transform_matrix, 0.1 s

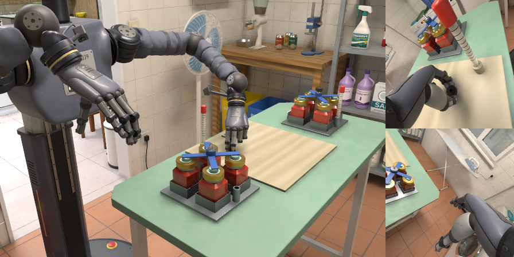R 490 -225 287, 1 0 -100, 94 34 0, 96, tips 15 -12 123, 21 106 124, 4 106 125, -13 107 122, -28 104 102. L 450 326 23, 0 0 -100, -50 87 0, 22, tips 15 -28 124, 24 -65 126, 6 -66 125, -10 -40 64, -21 -39 57. Base. Camera 990 -634 557, -54 74 -39, 81 59 -1
right matrix: -0.339 0.941 0.005 0.490 0.941 0.339 -0.001 -0.225 -0.003 0.005 -1.000 0.287; gripper: 0.096; thumb: 0.015 -0.012 0.123; index: 0.021 0.106 0.124; middle: 0.004 0.106 0.125; ring: -0.013 0.107 0.122; little: -0.028 0.104 0.102
left matrix: -0.865 -0.502 -0.002 0.450 -0.502 0.865 -0.002 0.326 0.003 -0.001 -1.000 0.023; gripper: 0.022; thumb: 0.015 -0.028 0.124; index: 0.024 -0.065 0.126; middle: 0.006 -0.066 0.125; ring: -0.010 -0.040 0.064; little: -0.021 -0.039 0.057
base: 0.000 0.000 0.000

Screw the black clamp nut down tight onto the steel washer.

left matrix: -0.865 -0.502 -0.002 0.450 -0.502 0.865 -0.002 0.325 0.003 -0.001 -1.000 0.026; gripper: 0.007; thumb: 0.017 -0.045 0.119; index: 0.023 -0.055 0.123; middle: 0.006 -0.057 0.122; ring: -0.010 -0.040 0.061; little: -0.020 -0.040 0.055
